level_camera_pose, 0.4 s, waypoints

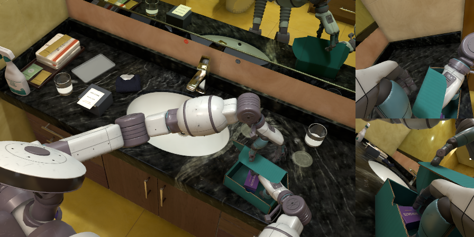R 357 1378 836, -12 87 48, -31 -49 81, 65, tips 21 16 153, 30 102 154, 6 101 155. L 355 1233 863, -12 98 -15, -99 -13 -9, 71, tips 24 -11 154, 30 -102 155, 6 -102 155. Base. Camera 2242, 1 76 65, 100 -2 0
R589844459488587548469451581065t500500500i500500500m500500500 L589808466488598485401487491071t500500500i500500500m500500500 B500500500

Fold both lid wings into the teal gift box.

R589847459487587548471451582083t502483500m500501500 L592808470489598485401487491068t497498500i500499500m500499500
